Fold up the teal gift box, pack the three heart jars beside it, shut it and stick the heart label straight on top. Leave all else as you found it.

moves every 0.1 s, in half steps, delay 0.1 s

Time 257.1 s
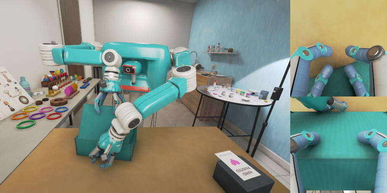C519 R460563372497595470434521572118t500458621i544500623m500589614r411500614e392510402 L461596343452588500434464434031t500522623i522500623m500478623r478500623e539523386

R499538486498500500500t500504499m500494504r506500504
R499534494508500500500
R499530504522500500500
R500524510529500499500
R501522514516500501500m500503498r497500498
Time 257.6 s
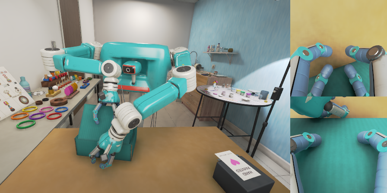C519 R460572369498597476434517573112t500460620i544500623m500585616r415500616e393514403 L461596343452588500434464434031t500522623i522500623m500478624r479500623e539523386

R501522514498500502500m500506496r495500496 L500498502498500500500
R501522516486498501500m500508495r493500495
R499520514484498501500m500506496
R500514510490500500500m500501499r499500500
Rm500496502r505500504 Lr499500500
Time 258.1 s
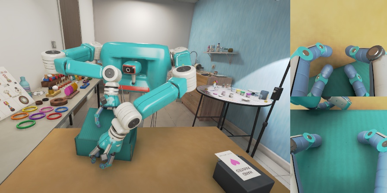C519 R461576372498595469434522572121t500461620i543500623m500595610r407500611e392517403 L460596343452588499434464434031t500522623i522500623m500478624r479500623e539523386

hold
hold
hold
Lr498500500
R499504504
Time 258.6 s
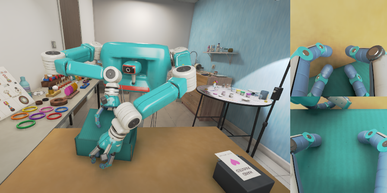C519 R461577372498595468434523572117t500460620i544500623m500591613r410500614e392517403 L461596343452588499434464434031t500522623i522500623m500478624r479500623e539523386

R499510506
R500516508506500501500
R500518510512500502500m500496503
R500520512518498501500i497500500m500497502r502500502
R499524514522498500500i495500500r503500502
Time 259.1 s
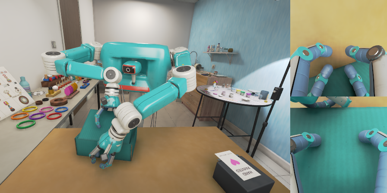C519 R461577373498595470435521573117t500460620i546500623m500590614r411500614e392518403 L461596343452588499434464434031t500522623i522500623m500478624r478500623e539523386

R501528516524498501500i492500500
R499532518526498503500i489500501m500498502
R499532516528496503500i489500501
R497532514528496501500
R497526507524498501500
